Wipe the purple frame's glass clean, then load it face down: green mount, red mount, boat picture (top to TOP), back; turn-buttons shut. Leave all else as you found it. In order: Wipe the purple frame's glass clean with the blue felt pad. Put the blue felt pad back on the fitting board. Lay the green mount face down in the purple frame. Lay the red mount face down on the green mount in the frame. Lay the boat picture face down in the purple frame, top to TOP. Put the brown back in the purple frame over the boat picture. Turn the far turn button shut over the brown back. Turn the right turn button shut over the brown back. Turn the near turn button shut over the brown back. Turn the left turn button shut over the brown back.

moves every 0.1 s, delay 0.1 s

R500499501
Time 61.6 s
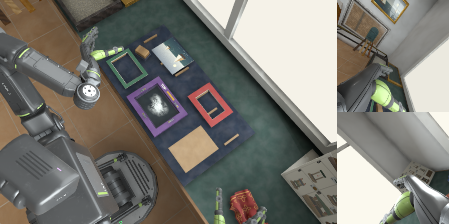C572 R541665239541505591591489460096t515488623i521606624m504606625r487607622l472604602e505727162 L442665367560521577579500439096t515512623i521394624m504394625r487393622l472396602e370633341

R500497501 L500497501
R499491500e500492500 L499491501e499492500
R499483500e499484500 L499483500e500483500
R500477501e500477500 L500477500e500478500
R500473501e503473499 L500474501e498479499
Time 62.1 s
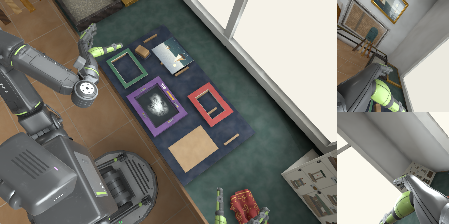C572 R541659239541505591591489460096t515488623i521606624m504606625r487607622l472604602e506723162 L442660367560521577579500438096t515512623i521394624m504394625r487393622l472396602e370629341

R500475500e502476500 L500476501e498480499
R499479500e500481500 L499480501e500480500
R499481501e499481500 L499480500e501479500
R499479501e500479500 L500479500e500479500
R500479500e500480500 L500479500e500480500
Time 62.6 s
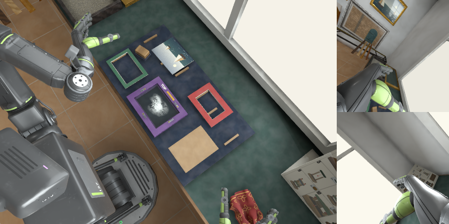C572 R541647239541505591591489460096t515488623i521606624m504606625r487607622l472604602e506710161 L442647367560521577579501439096t515512623i521394624m504394625r487393622l472396602e369617341

R500480500e499481500 L499481501e501480500
R499485500e497486500 L499485501e503480502
R499492501e497494501 Le504487502
L499498500
L499499500
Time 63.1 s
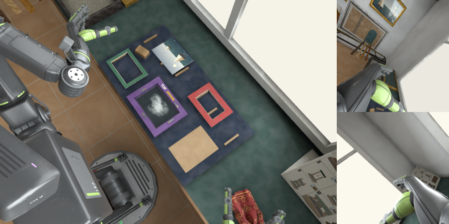C572 R541640240541505591591489460096t515488623i521606624m504606625r487607622l472604602e505702161 L442640367560521577579501439096t515512623i521394624m504394625r487393622l472396602e371607341

hold
hold
hold
B502506502
B507519505
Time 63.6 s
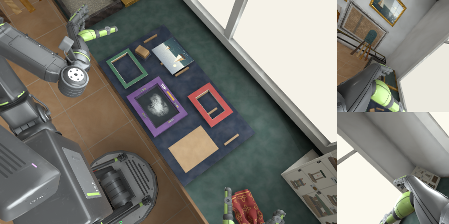C572 R541640240541505591591489460096t515488623i521606624m504606625r487607622l472604602e505702162 L442640367560521577579501439096t515512623i521394624m504394625r487393622l472396602e370607341

B513533508
B517544510
B518550512
B517549512
B515542510
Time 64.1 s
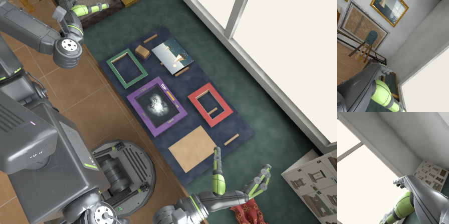C572 R535639268538505593592489463096t515488623i521606624m504606625r487607622l472604602e504701184 L432641392557521579581500442096t515512623i521394624m504394625r487393622l472396602e362608360

B511530507
B506515504
hold
hold
hold
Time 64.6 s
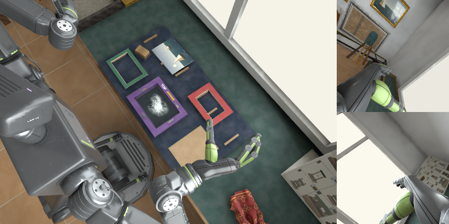C572 R533640281536505593593489465096t515488623i521606624m504606625r487607622l472604602e501702201 L427640402556521580582501443096t515512623i521394624m504394625r487393622l472396602e358607372

hold
hold
hold
hold
R500499498
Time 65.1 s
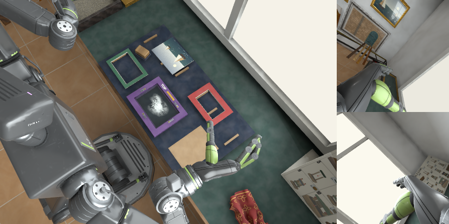C572 R533640281536505593593489465096t515488623i521606624m504606625r487607622l472604602e502702200 L427640403556521580582500443096t515512623i521394624m504394625r487393622l472396602e357608372

hold
hold
Rm500498500
Ri498500500m500481499r500489501l500498501
Ri496500500m500456485r500458494l502476507
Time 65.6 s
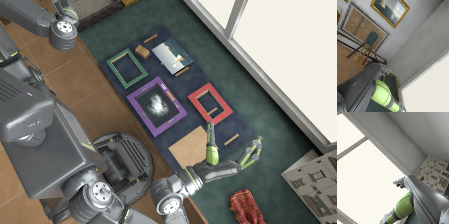C572 R533640280536505593593489465096t515488623i521606624m504600625r487604622l472604603e502702200 L427640402556521580582501443096t515512623i521394624m504394625r487393622l472396602e357607372

Ri495500500m502446462r502437467l506446496
Rm502461457r503451448l507440468
Ri498500500m502484471l505464455
Rl501491466
Rm500499494l500501485
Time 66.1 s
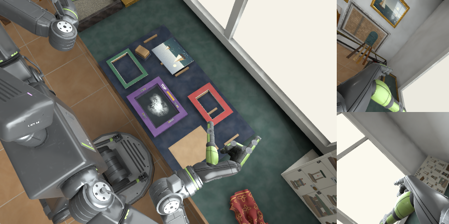C572 R533640280536505593593489465072t515488623i516605624m506544580r490539572l479537569e502702200 L427640402556521580582501443096t515512623i521394624m504394625r487393622l472396602e357607372

Rm500500495r500501495
Rl500500497 L499500501
L499503501498500500500
L498508502494500499500
L498514504491500498500e495504503
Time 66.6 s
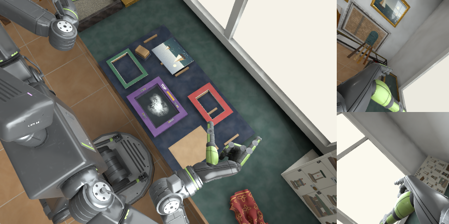C572 R533640280536505593593489465072t515488623i515606624m506544574r490540566l478539559e502702200 L427642403556524579582498443096t515512623i521394624m504394625r487393622l472396602e357608373

L498520504487500498500e494504503
L498525503483500498500e492507506
L499530502480500496500e491510509
L499535499476500494500e489512510
L500539494472500493500e487514510
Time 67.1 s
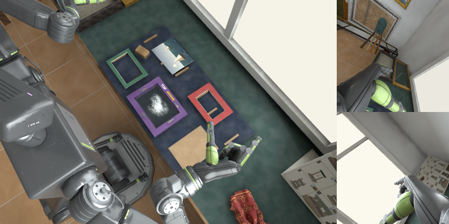C572 R533640280536505593593489465072t515488623i515606624m506544574r490540566l478539559e502702200 L427656404558542570581477446096t515512623i521394624m504394625r487393622l472396602e354611376

L503541488469500491500e487516511
L506540482467500488500e486518512
L509537476464498486500e485521514
L513532470461497484500e485524514
L517524465458496481500e484526513
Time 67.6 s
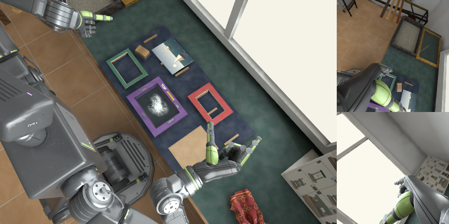C572 R533640280536505593593489465072t515488623i515606624m506544574r490540566l478539559e502702200 L432680391572562532569430482096t515512623i521394624m504394625r487393622l472396602e345623384

L522513462456494478500e484528513
L526501463454491476500e485531514
L529488468453488475500e487534514
L531476476452485474500e488537513
L530467488450482474500e489541512
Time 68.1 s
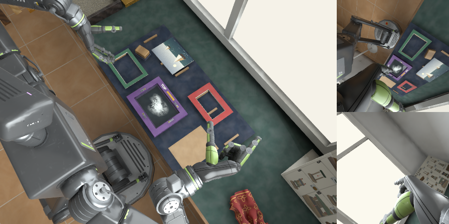C572 R533639280536505593593489465072t515488623i515606624m506544574r490540566l478539559e502702200 L446680373592540504532421552096t515512623i521394624m504394625r487393622l472396602e339636389

L528461504449479476500e490541511
L525460521449476478500e493542510
L521465537448474480500e494543508
L516476551447472483500e498546507
L511491561446471488500e499546505
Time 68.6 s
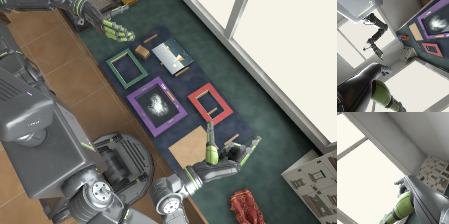C572 R533640280536505593593489465072t515488623i515606624m506544574r490540566l478539559e502702200 L460660383596510525475501597096t515512623i521394624m504394625r487393622l472396602e334657395

L506509566446471492500e501545504
L503530564446472497500
L501549557447474503500
L499562543448477506500e509540499
L498566527453480509500e510543497
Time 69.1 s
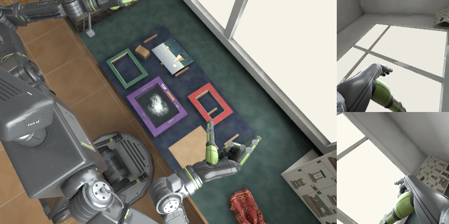C572 R533639280536505593593489465072t515488623i515606624m506544574r490540566l478539559e502702200 L462675418576545546439575527096t515512623i521394624m504394625r487393622l472396602e335679396

L499558512462483510500e513536498
L500543502471484509500e515527500
L501533496477485508500e516522501
L501528493480486507500
L500525491482487507500
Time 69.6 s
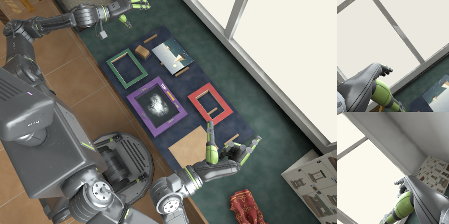C572 R533639280536505593593489465072t515488623i515606624m506544574r490540566l478539559e502702200 L462704421555579526431561461096t515512623i521394624m504394625r487393622l472396602e343697396

L500522489484489507500
L500519488486490507500e517511501
L499517487487491507500e517510501
L499514487489491506500e516509501
L499512487490492506500
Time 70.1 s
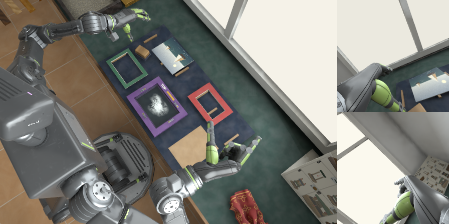C572 R533640280536505593593489465072t515488623i515606624m506544574r490540566l478539559e502702200 L462716414541591511436537433096t515512623i521394624m504394625r487393622l472396602e352706396

L499509488492494505500
L499507489493495505500
L499505491495495504500
L499503493496496503500
L499503494497498502500
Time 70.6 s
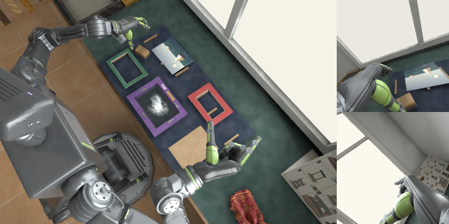C572 R533640280536505593593489465072t515488623i515606624m506544574r490540566l478539559e502702200 L461721408532595503442522422096t515512623i521394624m504394625r487393622l472396602e360710396

L498501496498499501500
hold
hold
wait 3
L499498500
hold
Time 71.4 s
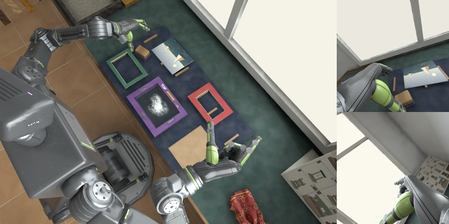C572 R533640280536505593593489465072t515488623i515606624m506544574r490540566l478539559e502702200 L461721407531595501442519421096t515512623i521394624m504394625r487393622l472396602e361711396

hold
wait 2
R498500501500499500500
R496501504500497501500
R494503508500495502500
R492504511500493503500e500500500
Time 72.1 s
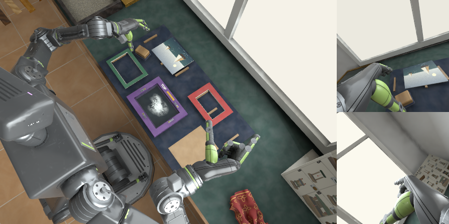C572 R532640282533505594594490468072t515488623i515606624m506544574r490540566l478539559e502702201 L461721407531595501442519421096t515512623i521394624m504394625r487393622l472396602e361711396

R489505514501490504500e499500499
R487507516501488505500e499502499
R484508518501486506500e499502500
R480508520502484507500e499502500
R477508521503483508500e499503500
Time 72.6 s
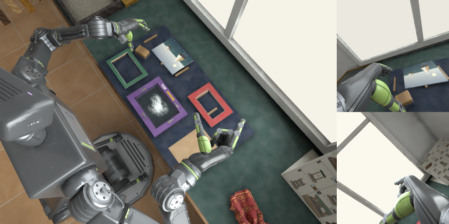C572 R525644291511506599599500489072t515488623i515606624m506544574r490540566l478539559e502702201 L461721407531595501442519421096t515512623i521394624m504394625r487393622l472396602e361711396

R473509521503481510500e499503500
R470507520504479512500e498503500
R467505518505478514500e498503500
R465503516506477515500e498504500
R464501513507476518500e498504500
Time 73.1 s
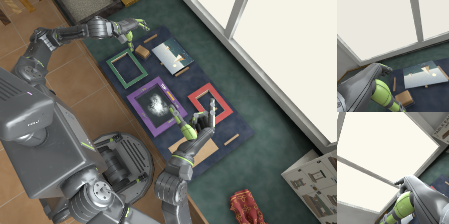C572 R507648302473496596594521527072t515488623i515606624m506544574r490540566l478539559e501704201 L461721407531595501442519421096t515512623i521394624m504394625r487393622l472396602e361710396

R464497510508476520500e498504500
R464493506509477522500e498504501
R467488502510477525500e498505501
R471484498511477528500e498505501
R478481495511478530500e498505500
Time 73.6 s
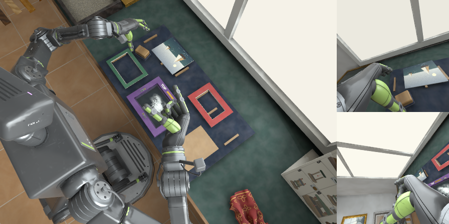C572 R487644305444462573557546568072t515488623i515606624m506544574r490540566l478539559e500706201 L461721407531595501442519421096t515512623i521394624m504394625r487393622l472396602e361710396

R486479493510479532500e498505501
R494477491510481535500e497505502
R502478491510482538500e497506501
R511480492509483539500e498507502
R521484493507485540500e497507502
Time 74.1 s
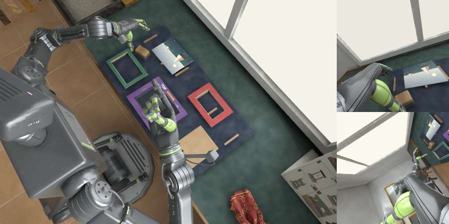C572 R485631300464417543494548587072t515488623i515606624m506544574r490540566l478539559e499708201 L461721407531595501442519421096t515512623i521394624m504394625r487393622l472396602e361711396

R529490496506487542500e496506501
R536498499504489544500e496506501
R539506503502490544500e497506501
R540515507500490544500
R540525510498491544500
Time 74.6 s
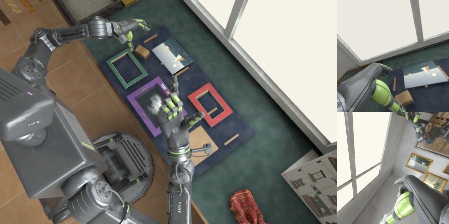C572 R506629300530412535447515583072t515488623i515606624m506544574r490540566l478539559e497711202 L461721407531595501442519421096t515512623i521394624m504394625r487393622l472396602e361711396

R537534513496492544500e496505501
R532542515494493543500e497505501
R525550517491493542500e497505500
R517555517490493541500e497504500
R509558516489492540500e497504500
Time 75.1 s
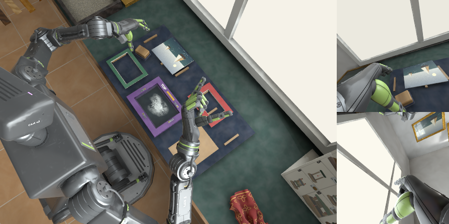C572 R526654309579465551440475576072t515488623i515606624m506544574r490540566l478539559e495714202 L461721407531595501442519421096t515512623i521394624m504394625r487393622l472396602e361711396

R500559514488492538500e497504500
R492558512487492536500e497503500
R484556510487492534500e497502500
R478553507487491532500e498502500
R474548503486491530500e498503500
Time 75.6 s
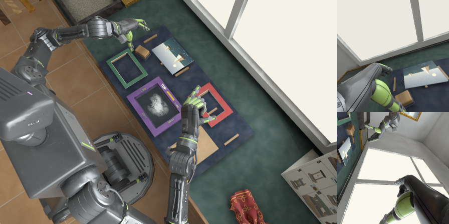C572 R523689317571533563453455576072t515488623i515606624m506544574r490540566l478539559e493717202 L461721407531595501442519421096t515512623i521394624m504394625r487393622l472396602e361710396

R471543501486491528500e499502500
R469537499488491525500e498502500
R468532496489491523500e498502500 L499499499
R468526494489491521500e498502500
R470522493490491518500e499501500
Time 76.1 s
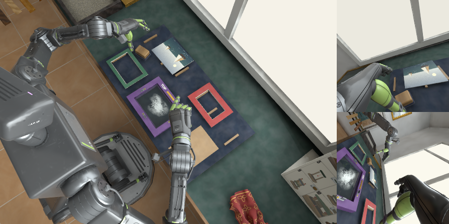C572 R505713317533574558462454580072t515488623i515606624m506544574r490540566l478539559e492718202 L461721407531595500442519421096t515512623i521394624m504394625r487393622l472396602e361711396

R472518493491492516500e499501500
R475514493492493514500e499502500
R479509493494494511500e499502501
R482507494495495509500
R486505495496496507500
